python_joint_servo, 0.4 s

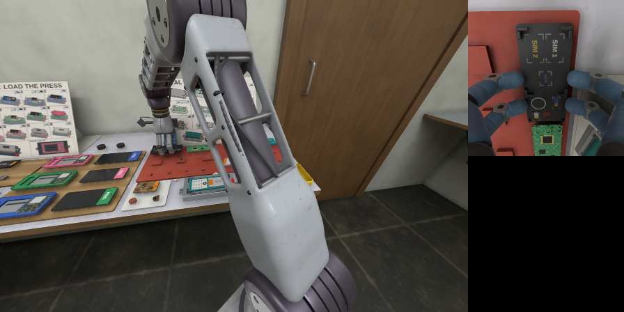R joints 4 30 87 1 61 27, 923 -34 20, 3 1 -100, 86 -51 2, 47, tips 18 -32 131, 18 31 131, -18 31 130, -18 -31 131. Torso joints 157. Base. Head -41 34. Camera 313 132 368, 63 -54 -56, -66 -76 0
arm.servo_j([0.063, 0.522, 1.517, 0.019, 1.073, 0.467])
arm.gripper.move(0.047)
arm.move_thumb(0.018, -0.032, 0.131)
arm.move_index(0.018, 0.031, 0.131)
arm.move_middle(-0.018, 0.031, 0.130)
arm.move_ring(-0.018, -0.031, 0.131)
torso.move(0.157)
base.move(0.000, 0.000, 0.000)
head.move(-0.714, 0.592)

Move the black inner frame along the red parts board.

arm.servo_j([0.064, 0.522, 1.526, 0.022, 1.062, 0.464])
arm.gripper.move(0.032)
arm.move_thumb(0.018, -0.028, 0.129)
arm.move_index(0.018, 0.026, 0.129)
arm.move_middle(-0.018, 0.026, 0.129)
arm.move_ring(-0.018, -0.026, 0.129)
